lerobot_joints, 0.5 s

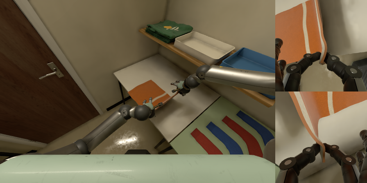R joints 89 55 -111 101 -54 -25 108, 600 -337 931, 40 -8 -91, 84 41 34, 0, tips 0 -10 144, 23 78 145, 0 7 148, -23 78 145. L joints 15 10 -50 115 -42 -78 115, 436 -106 929, 47 -36 -80, -86 -37 -34, 0, tips 0 10 146, 23 -78 145, 0 -6 147, -23 -78 145. Torso joints 825. Base. Head 0 53. Camera 129 -2 1544, 60 0 -80, 0 -100 0
{"right_j1.pos": 89.0, "right_j2.pos": 55.2, "right_j3.pos": -111.0, "right_j4.pos": 101.0, "right_j5.pos": -53.9, "right_j6.pos": -24.6, "right_j7.pos": 107.6, "right_grip.pos": 0, "right_thumb_x.pos": 0.0, "right_thumb_y.pos": -9.7, "right_thumb_z.pos": 144.4, "right_index_x.pos": 23.0, "right_index_y.pos": 77.9, "right_index_z.pos": 144.8, "right_middle_x.pos": 0.0, "right_middle_y.pos": 6.6, "right_middle_z.pos": 147.7, "right_ring_x.pos": -23.0, "right_ring_y.pos": 77.5, "right_ring_z.pos": 144.9, "left_j1.pos": 14.7, "left_j2.pos": 10.2, "left_j3.pos": -49.7, "left_j4.pos": 115.4, "left_j5.pos": -41.6, "left_j6.pos": -78.2, "left_j7.pos": 114.9, "left_grip.pos": 0, "left_thumb_x.pos": 0.0, "left_thumb_y.pos": 10.3, "left_thumb_z.pos": 145.6, "left_index_x.pos": 23.0, "left_index_y.pos": -77.7, "left_index_z.pos": 145.4, "left_middle_x.pos": 0.0, "left_middle_y.pos": -5.8, "left_middle_z.pos": 147.2, "left_ring_x.pos": -23.0, "left_ring_y.pos": -77.7, "left_ring_z.pos": 144.9, "t1.pos": 825.0, "forward.pos": 0.0, "left.pos": 0.0, "turn_left.pos": 0.0, "pan.pos": 0.0, "tilt.pos": 52.6}

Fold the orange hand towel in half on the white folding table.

{"right_j1.pos": 88.9, "right_j2.pos": 54.2, "right_j3.pos": -111.0, "right_j4.pos": 100.1, "right_j5.pos": -54.1, "right_j6.pos": -24.5, "right_j7.pos": 107.8, "right_grip.pos": 0, "right_thumb_x.pos": 0.0, "right_thumb_y.pos": 23.2, "right_thumb_z.pos": 122.6, "right_index_x.pos": 23.0, "right_index_y.pos": 78.0, "right_index_z.pos": 144.7, "right_middle_x.pos": 0.0, "right_middle_y.pos": -42.1, "right_middle_z.pos": 106.4, "right_ring_x.pos": -23.0, "right_ring_y.pos": 77.6, "right_ring_z.pos": 144.9, "left_j1.pos": 13.4, "left_j2.pos": 9.6, "left_j3.pos": -47.5, "left_j4.pos": 115.2, "left_j5.pos": -42.8, "left_j6.pos": -77.6, "left_j7.pos": 114.2, "left_grip.pos": 0, "left_thumb_x.pos": 0.0, "left_thumb_y.pos": -23.8, "left_thumb_z.pos": 122.1, "left_index_x.pos": 23.0, "left_index_y.pos": -77.7, "left_index_z.pos": 145.4, "left_middle_x.pos": 0.0, "left_middle_y.pos": 41.0, "left_middle_z.pos": 107.3, "left_ring_x.pos": -23.0, "left_ring_y.pos": -78.3, "left_ring_z.pos": 145.0, "t1.pos": 825.0, "forward.pos": 40.1, "left.pos": 28.7, "turn_left.pos": 0.0, "pan.pos": -0.2, "tilt.pos": 52.6}
